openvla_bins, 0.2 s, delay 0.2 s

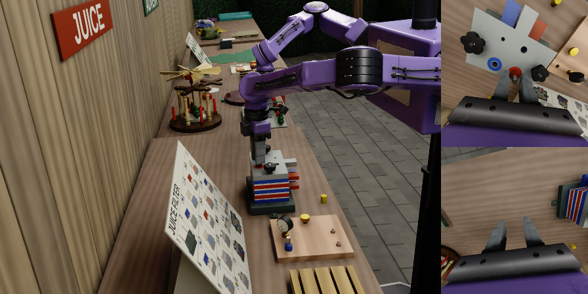R 164 -121 1537, 7 92 39, 1 40 -92, 38. L 111 31 1279, 7 92 39, 27 36 -89, 24. Base. Camera 1548, -8 -91 -40

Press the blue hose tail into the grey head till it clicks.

128 128 128 128 128 128 102 127 120 125 128 128 128 64 128 128 128
